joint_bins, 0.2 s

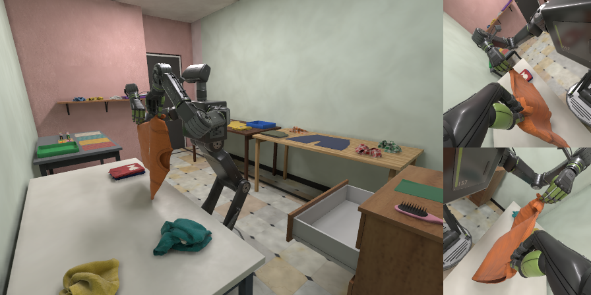R joints 69 48 -28 117 111 -101 -20, 353 -174 1174, 7 0 -100, 1 100 0, 0, tips 16 40 125, 21 52 126, 5 49 126, -13 47 121, -28 49 110. L joints 89 37 -40 110 113 -100 -10, 352 107 1244, 7 1 -100, 1 100 1, 0, tips 14 -38 125, 21 -52 126, 5 -53 127, -13 -47 121, -28 -49 110. Torso joints 457. Base. Camera 765 1154 1370, -59 -76 -27, -79 61 -2

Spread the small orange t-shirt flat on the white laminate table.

124 126 125 122 118 130 118 0 128 128 128 128 128 128 128 128 128 128 128 128 128 128 128 122 128 126 123 120 130 117 0 128 128 128 128 128 128 128 128 128 128 128 128 128 128 128 128 128 128 128
